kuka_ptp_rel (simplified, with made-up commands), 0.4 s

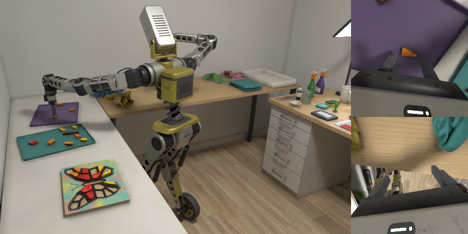R joints -8 110 27 121 -64 95 -142, 321 -337 257, 0 0 -100, 0 -100 0, 110. L joints 73 35 -57 32 63 -90 -121, 582 428 47, 0 0 -100, -91 42 0, 61. Torso joints 393. Base. Camera -1119 1179 750, 62 -68 -39, -74 -67 1

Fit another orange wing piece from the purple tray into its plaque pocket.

L: PTP_REL {A1 -1.48, A2 -0.85, A3 0.18, A4 -1.66, A5 -0.21, A6 2.16, A7 -0.68}
L: GRIP(55.8)
